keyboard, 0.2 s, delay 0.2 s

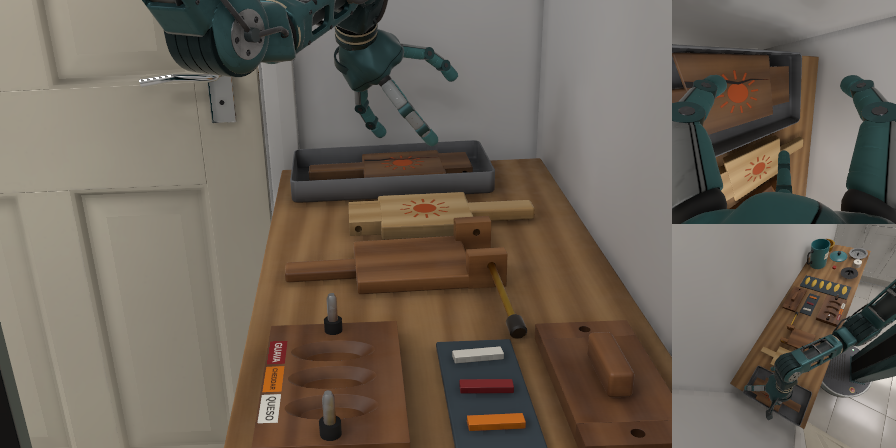R 105 344 1178, 60 78 19, 73 -45 -51, 141, tips 0 -79 152, 68 39 153, -69 40 153. Base. Camera 453, -2 40 91, 100 5 0

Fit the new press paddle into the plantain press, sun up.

> d2 r2 s2 k6 q9 l1
